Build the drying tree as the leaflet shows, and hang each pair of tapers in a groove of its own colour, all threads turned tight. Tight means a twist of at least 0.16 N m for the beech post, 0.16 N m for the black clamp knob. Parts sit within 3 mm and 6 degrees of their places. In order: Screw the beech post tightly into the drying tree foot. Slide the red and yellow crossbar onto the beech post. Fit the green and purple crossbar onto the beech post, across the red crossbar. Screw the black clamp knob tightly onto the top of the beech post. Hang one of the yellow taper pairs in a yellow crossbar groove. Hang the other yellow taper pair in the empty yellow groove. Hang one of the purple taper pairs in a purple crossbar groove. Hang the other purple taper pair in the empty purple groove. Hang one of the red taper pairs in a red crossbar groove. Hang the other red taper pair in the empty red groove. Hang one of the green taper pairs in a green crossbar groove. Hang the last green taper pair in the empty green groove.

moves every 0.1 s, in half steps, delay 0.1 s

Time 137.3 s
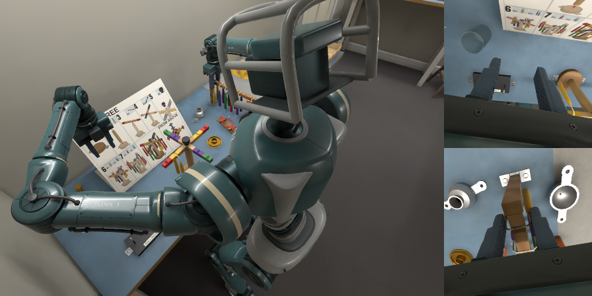C550 R484681505500600499561501579033e543615460 L398653374500600500569500572046e412606301

R500476500
R500450500
R500430500
R500426500
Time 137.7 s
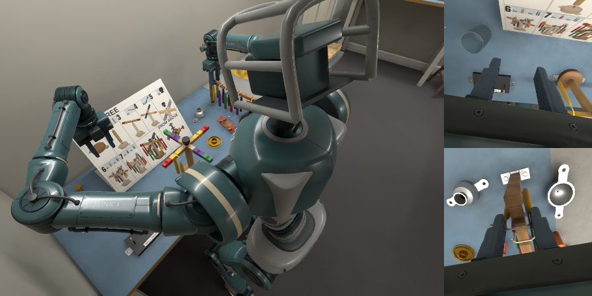C550 R484674505500600499561501579033e544612460 L398653374500600500569500572046e412606301

R500422502
R500422502
R500422500
R500424498
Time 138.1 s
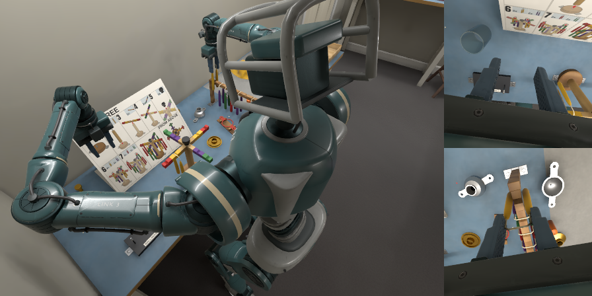C550 R484657505500600499561501579033e543605459 L398653374500600500569500572046e412606301

R498430489500496500500
R497440477500490500500
R493462451500478500500e529466500
R492484428500468500500
